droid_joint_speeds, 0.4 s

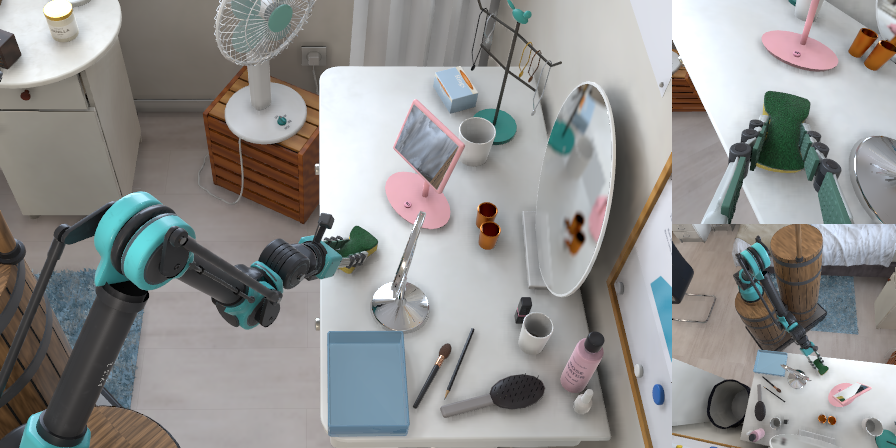R joints -93 40 155 -1 40 1, 185 709 28, -2 77 -64, 100 3 0, 40. Camera 866 -72 1541, -40 43 -81, 72 70 2

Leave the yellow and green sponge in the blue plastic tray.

[0.10, -0.02, 0.01, 0.12, 0.00, -0.16, 0.67]
